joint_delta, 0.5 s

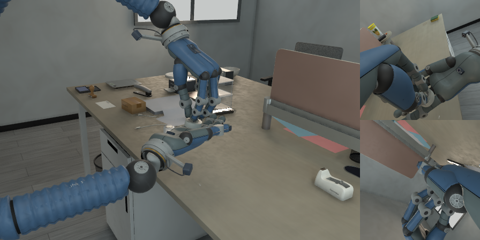R joints 56 -12 134 46 149 33 -110, 833 339 352, 17 53 83, 25 79 -56, 46, tips 92 165 119, 46 229 155, 8 246 159, -31 234 152. L joints 141 -2 -22 85 -118 41 101, 803 357 285, 1 -1 -100, -92 40 -2, 5, tips 28 -59 198, 42 -88 199, 11 -93 199, -18 -68 92. Torso joints 180. Camera 968 -557 625, -21 91 -37, 97 23 2

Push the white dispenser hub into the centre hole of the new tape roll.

R501497503496501503495499t500500500i500500500m500499505r501495506 L499500500501499501501495t499495499i499500500m500504499r500502508
